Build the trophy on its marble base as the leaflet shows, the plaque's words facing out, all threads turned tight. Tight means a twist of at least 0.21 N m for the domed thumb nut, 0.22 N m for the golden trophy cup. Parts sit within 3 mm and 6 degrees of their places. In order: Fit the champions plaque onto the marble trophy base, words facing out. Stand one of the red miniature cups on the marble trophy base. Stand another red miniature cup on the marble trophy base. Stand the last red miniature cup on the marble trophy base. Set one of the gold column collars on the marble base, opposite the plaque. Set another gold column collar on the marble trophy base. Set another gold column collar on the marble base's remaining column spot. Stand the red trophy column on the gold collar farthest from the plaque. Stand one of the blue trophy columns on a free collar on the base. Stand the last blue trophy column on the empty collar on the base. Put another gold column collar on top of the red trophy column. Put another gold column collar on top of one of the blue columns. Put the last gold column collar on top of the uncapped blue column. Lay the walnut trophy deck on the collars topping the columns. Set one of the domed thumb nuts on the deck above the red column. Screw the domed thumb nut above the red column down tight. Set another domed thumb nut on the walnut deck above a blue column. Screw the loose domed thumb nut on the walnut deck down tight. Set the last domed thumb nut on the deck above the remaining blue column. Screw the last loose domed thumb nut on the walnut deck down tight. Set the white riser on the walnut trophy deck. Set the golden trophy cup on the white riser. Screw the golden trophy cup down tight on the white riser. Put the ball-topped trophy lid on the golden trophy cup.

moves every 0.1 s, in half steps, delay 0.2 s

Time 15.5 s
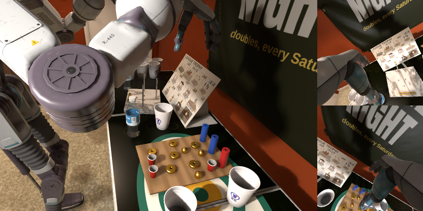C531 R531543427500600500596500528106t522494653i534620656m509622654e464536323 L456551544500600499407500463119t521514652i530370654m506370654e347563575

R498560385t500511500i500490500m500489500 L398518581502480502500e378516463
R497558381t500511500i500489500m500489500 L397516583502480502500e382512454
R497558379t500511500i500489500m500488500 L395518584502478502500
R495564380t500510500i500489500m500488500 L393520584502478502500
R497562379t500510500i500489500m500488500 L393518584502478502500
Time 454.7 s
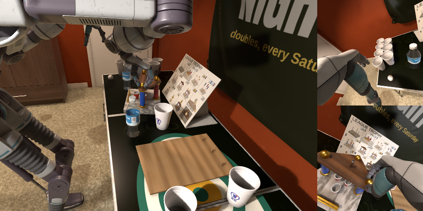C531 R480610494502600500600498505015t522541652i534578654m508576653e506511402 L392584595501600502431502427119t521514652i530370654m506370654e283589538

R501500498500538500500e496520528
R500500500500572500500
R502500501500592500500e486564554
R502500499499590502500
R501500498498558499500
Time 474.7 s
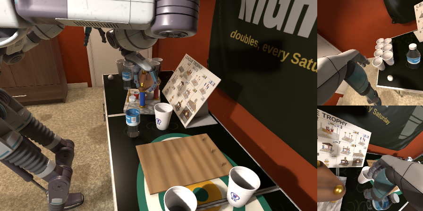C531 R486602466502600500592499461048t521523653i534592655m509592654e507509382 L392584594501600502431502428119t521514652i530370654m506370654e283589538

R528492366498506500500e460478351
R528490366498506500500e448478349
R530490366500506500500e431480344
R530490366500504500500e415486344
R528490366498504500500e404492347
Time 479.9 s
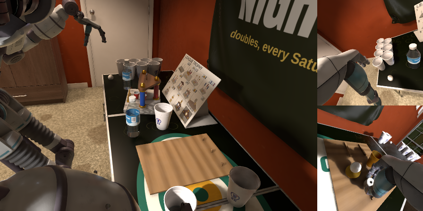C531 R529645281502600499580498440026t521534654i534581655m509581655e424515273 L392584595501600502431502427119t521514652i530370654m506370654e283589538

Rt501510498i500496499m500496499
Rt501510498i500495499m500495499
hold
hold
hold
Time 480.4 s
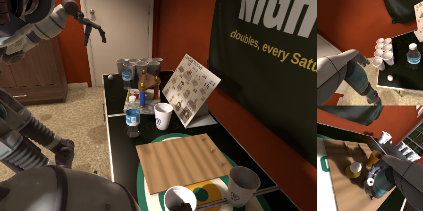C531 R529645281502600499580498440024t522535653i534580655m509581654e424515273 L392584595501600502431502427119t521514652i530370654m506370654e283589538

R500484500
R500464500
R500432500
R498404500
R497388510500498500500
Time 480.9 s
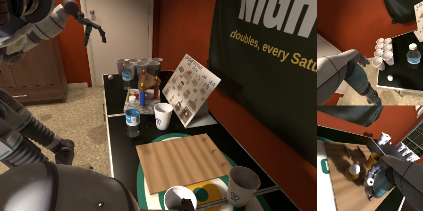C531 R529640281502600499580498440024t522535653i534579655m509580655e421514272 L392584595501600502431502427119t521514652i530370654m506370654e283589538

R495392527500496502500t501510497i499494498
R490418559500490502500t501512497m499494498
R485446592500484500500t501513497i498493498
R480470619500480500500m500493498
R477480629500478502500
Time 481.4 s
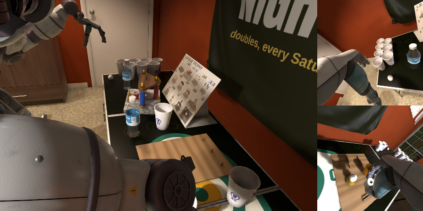C531 R527615290502600499583498444023t522535653i534579654m509580654e406511269 L392584595501600502431502427119t521514652i530370654m506370654e283589538

R476486635500476502500
R476486635500476500500e526508503
R476484635502476500500
R476484635502476502500
R474486635502476502500
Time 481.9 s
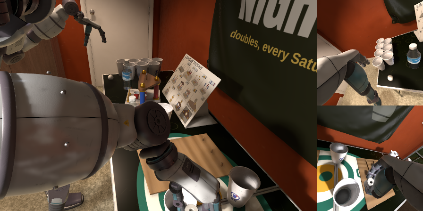C531 R521609324502600499592497462023t522535653i534579655m509580655e409511269 L392584595501600502431502427119t521514652i530370654m506370654e283589538

R476484635500476502500t500511498i499495499m500495498
R476484635500476502500t500512497i499494499m500494498
R476484635502476502500t500511497i499495499m500495498
R476486633502476500500t500512496i499494498m500494497
R476482633500476500500t501513496
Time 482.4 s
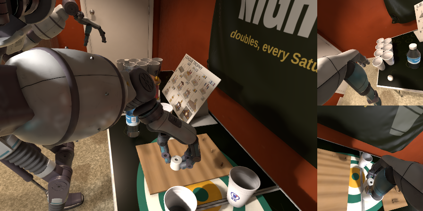C531 R514605359501600499598498483023t521535653i534579655m509580655e424512273 L392584595501600502431502427119t521514652i530370654m506370654e283589538

R476484635500476502500t501513497e599508544
R476484635502476502500e607500557
R478484635502476500500
R476484633500476500500
R474484633500476500500e609504585
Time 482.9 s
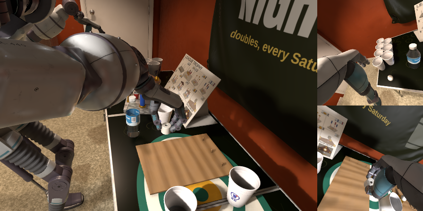C531 R508601395502600500600498504023t521535653i534579654m509580654e448514284 L392584595501600502431502427119t521514652i530370654m506370654e283589538

R476482633500476500500e606502593
R478482635500476500500e603502602
R476484635502476502500e594506609
R476484635502476502500e588500613
R474482633502476500500e581496618
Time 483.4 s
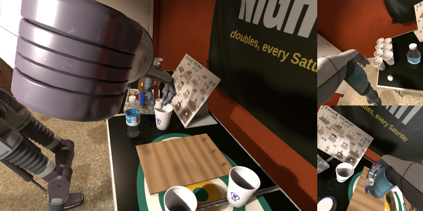C531 R501597430502600500597498526023t521535653i534579654m509580654e477516307 L392584595501600502431502427119t521514652i530370654m506370654e283589538

R474484633500476500500t500508498i499496499m500495499e573498623
R476482633500478500500e563500626
R476482635502476500500e553496627
R476484633502476500500t501510498i499495499e545494624
R476484633502476500500t501512497m500494498e537494625
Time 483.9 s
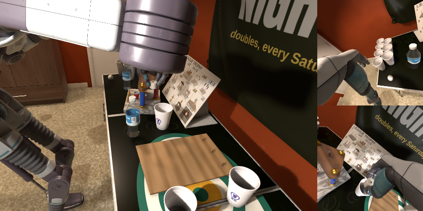C531 R494592465501600500589499545024t521535653i534579655m509580655e497515339 L392584595501600502431502427119t521514652i530370654m506370654e283589538

R476482633502476500500t501513496i499494498m499493497e529494624
R476482633502476500500t501513497e521494623
R477484631502478500500e514494617
R480492615502480500500e507498602
R483500590502484500500e502504578
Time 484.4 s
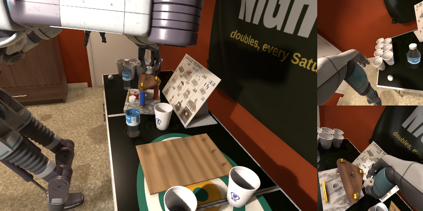C531 R488588500501600500577499564023t521535653i534579654m508580654e507513373 L392584595501600502431502427119t521514652i530370654m506370654e283589538

R492508555502490500500
R497512524502494500500
R503508506
Rt500509498i499496499m501496499
R500502498
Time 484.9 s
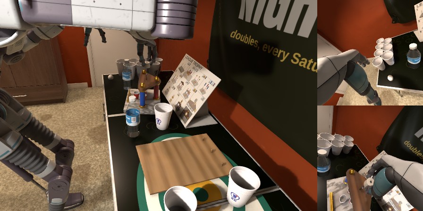C531 R484589518501600500570499572023t521535653i534579654m508580654e507514392 L392584595501600502431502427119t521514652i530370654m506370654e283589538

hold
Rt500509498
hold
R500506500
R498518502
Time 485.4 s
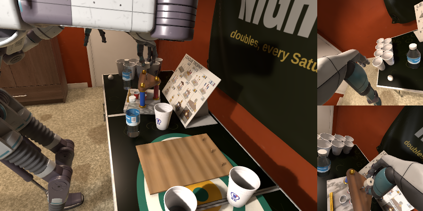C531 R484589518501600501570499572024t521535653i534579654m509580655e507514391 L392584595501600502431502427119t521514652i530370654m506370654e283589538

R498528502
R498530502
R500524500e499510506
R500518500
R502512500500500498500
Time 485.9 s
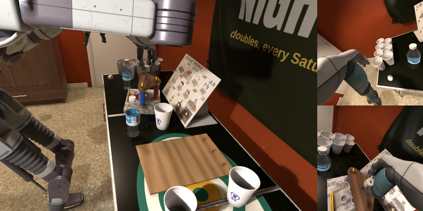C531 R484595518501600501570499572024t521535653i534579654m509580655e507518392 L392584595501600502431502427119t521514652i530370654m506370654e283589538

R502510500
R502508500
R502506502
R502506500
R500506500
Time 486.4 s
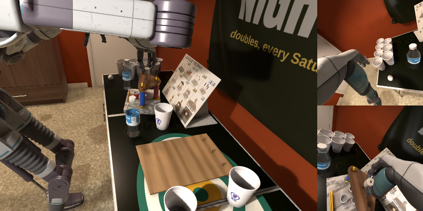C531 R484598518502600501570498572024t521535653i534579654m509580655e507519393 L392584595501600502431502427119t521514652i530370654m506370654e283589538

R500506500
hold
R500500500
hold
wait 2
R500508500
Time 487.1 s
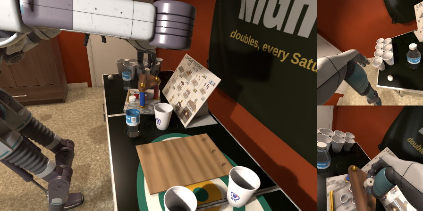C531 R485599518502600501570498572024t521535653i534579654m509580655e507521393 L392584595501600502431502427119t521514652i530370654m506370654e283589538

R500518500
R500532500
R500540500e496522502
R498536500e496518504
R500522500t501507498i500497499m500496498e498510502
R500514498t500502500i500499500m500499500
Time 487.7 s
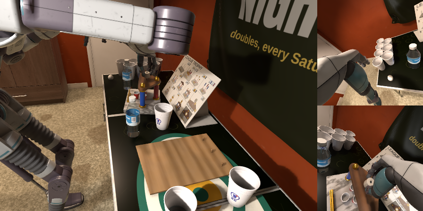C531 R484605518501600501570498572024t521535653i534579654m509580655e506524393 L392584595501600502431502427119t521514652i530370654m506370654e283589538

Rt500499500i500501500m500501500
R500500500
Rt500499500i500501500m500501500
Ri500501500m500501500
Rt500497500i500503500m500503500
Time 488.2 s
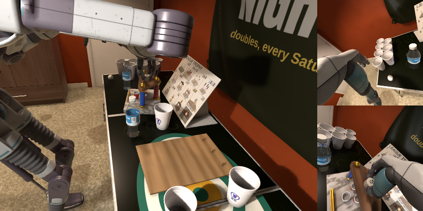C531 R484608518502600501570498572026t521533653i534580655m509581655e506526393 L392584595501600502431502427119t521514652i530370654m506370654e283589538

Rt500493500i499509500m500508500
hold
Rt501496500i500505500m500504500
Ri500501500
Rt500501500
hold
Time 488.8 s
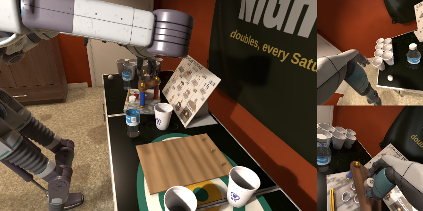C531 R484608518502600501570498572042t521527653i534589655m509589655e506526393 L392584595501600502431502427119t521514652i530370654m506370654e283589538

hold
R500488500
R502472498
R505452487
R507442471t500498500i500502500m500501500e505458467
R516450440t500495500i500505500m500505500e503458435
R526472407500502502500t500491500i500508500m500508500e498470402
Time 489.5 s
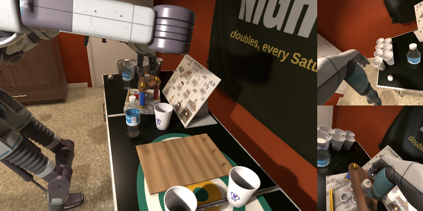C531 R485601516502600501570498572041t521527653i534589655m509589655e507523392 L392584595501600502431502427119t521514652i530370654m506370654e283589538

R534496382t500489500i500510500m500511500e491486372
R537506369500502500500t500488500i500511500m500511500e481492359
R536514366t500491500i500509500m500509500e471494354
R536514366498502500500e459494357
R536512368e449492359
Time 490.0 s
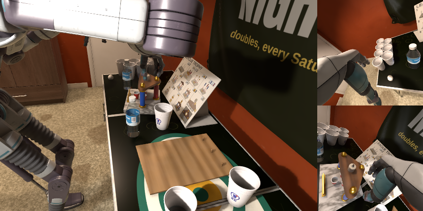C531 R493597489502600502571498571067t521514653i534602655m509602655e505517365 L392584594501600502431502428119t521514652i530370654m506370654e283589538

R536514366e439490360
R538514365500502502500e430490365
R538512365e422484371
R538512367e415486378
R536514368498502500500e410490387
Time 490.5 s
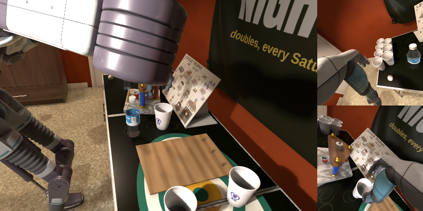C531 R503600454501600501572498570073t521511653i534605655m509605655e491515327 L392584595501600502431502428119t521514652i530370654m506370654e283589538

R538512367e404492393
R536514366e401490404
R538514365500502500500e401490414
R538512365500504500500e402494426
R536514368e405500436
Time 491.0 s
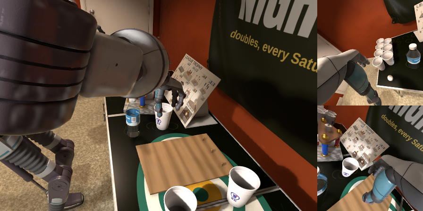C531 R512604419502600501572498569074t521511653i534605655m509605655e467512297 L392584595501600502431502427119t521514652i530370654m506370654e283589538

R538512367e410500445
R538514365498502500500
R538514365
R536512366500502500500
R536514366500502500500
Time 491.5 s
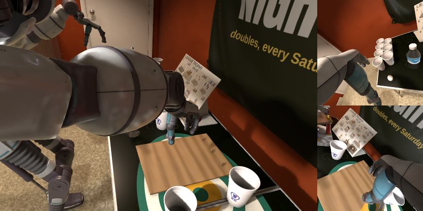C531 R522607384502600501574498568074t521511653i534605655m509605655e442512280 L392584595501600502431502427119t521514652i530370654m506370654e283589538

R538514365498502500500
R538512367498502500500
R538514367
R538514365498502500500
R536514366
